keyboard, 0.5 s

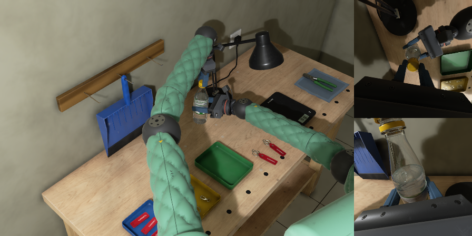R 107 1167 1336, -90 21 37, 38 0 92, 58. L 122 1038 1331, 0 100 -1, 40 0 -92, 30. Camera 1259, 1 68 73, 100 -2 0

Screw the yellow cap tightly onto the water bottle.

R> x4 L> f1 e8 x10
